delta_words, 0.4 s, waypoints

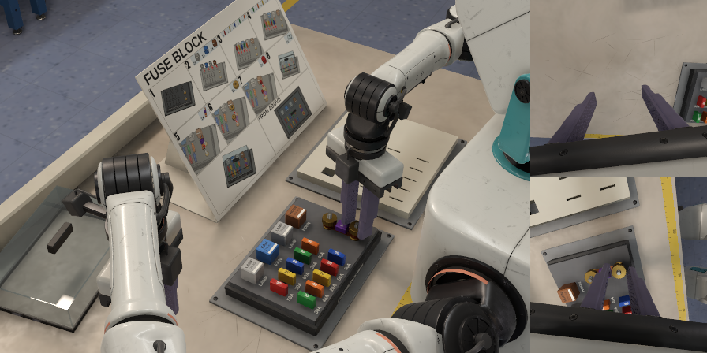R 151 906 909, 0 100 0, 59 0 -81, 31. L -146 807 612, 0 100 0, 33 0 94, 80. Base. Camera 953, 0 66 75, 100 0 0

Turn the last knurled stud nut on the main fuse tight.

R right 0 cw 1 close 31 L right 0 B500500500
